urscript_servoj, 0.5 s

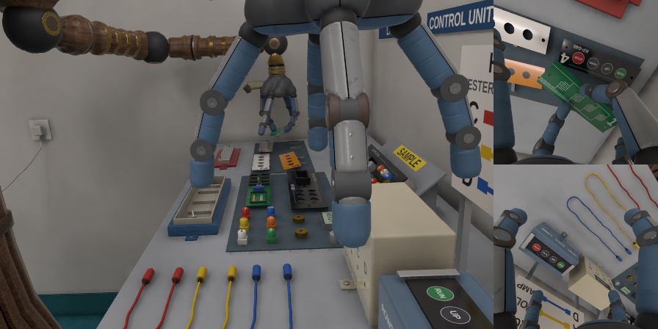R joints 58 95 -83 93 95 -96 -54, 712 -392 254, 0 0 -100, 0 100 0, 195, tips 0 -110 179, 109 0 179, 0 109 179, -109 0 179. L joints 75 82 -90 79 82 -88 -21, 658 668 85, 0 0 -100, -91 43 0, 30, tips 0 24 180, 139 0 164, 0 -26 180, -135 0 167. Torso joints 271. Base. Camera 676 -718 351, -10 96 -28, 99 8 -7
servoj([1.0171, 1.6567, -1.4525, 1.6268, 1.6630, -1.6811, -0.9511]) # right
rq_move(0) # right
set_thumb([0.000, -0.110, 0.179]) # right
set_index([0.109, 0.000, 0.179]) # right
set_middle([0.000, 0.109, 0.179]) # right
set_ring([-0.109, 0.000, 0.179]) # right
servoj([1.3026, 1.4337, -1.5651, 1.3794, 1.4307, -1.5433, -0.3613]) # left
rq_move(215) # left
set_thumb([0.000, 0.024, 0.180]) # left
set_index([0.139, 0.000, 0.164]) # left
set_middle([0.000, -0.026, 0.180]) # left
set_ring([-0.135, 0.000, 0.167]) # left
set_torso([0.271])
set_base([0.000, 0.000, 0.0000])

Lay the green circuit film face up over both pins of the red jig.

servoj([1.0161, 1.6582, -1.4516, 1.6251, 1.6642, -1.6826, -0.9515]) # right
servoj([1.4104, 1.4610, -1.6149, 1.5525, 1.4594, -1.5227, -1.1322]) # left
rq_move(235) # left
set_thumb([0.000, 0.018, 0.177]) # left
set_middle([0.000, -0.019, 0.176]) # left
set_ring([-0.138, 0.000, 0.165]) # left
set_torso([0.269])
set_base([0.000, 0.000, -0.0001])
